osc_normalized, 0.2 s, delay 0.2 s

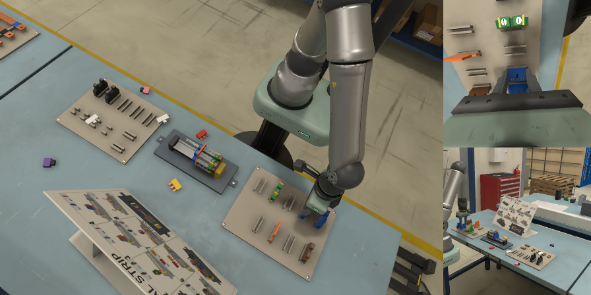R 395 220 52, 0 0 -100, -100 0 0, 37. Base. Camera 816 75 840, -48 -17 -86, -51 85 12

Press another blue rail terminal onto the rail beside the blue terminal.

[0.017, -0.179, 0.152, 0.000, 0.000, 0.000, 0.51, 0.000, 0.000, 0.000]
